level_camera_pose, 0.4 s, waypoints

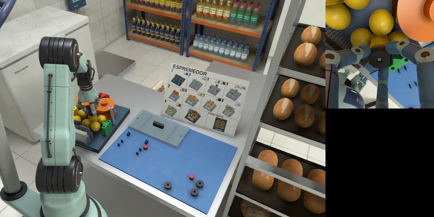R -346 877 973, 0 100 0, 100 0 -6, 33, tips 0 -24 145, 23 5 145, -18 18 145. Base. Camera 1022, 0 66 75, 100 -1 0
R413719493500600500600500494033t500500500i500500500m500500500 B500500500

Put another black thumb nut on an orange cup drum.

R413717493500600500600500494040t500497501i502507501m494498501
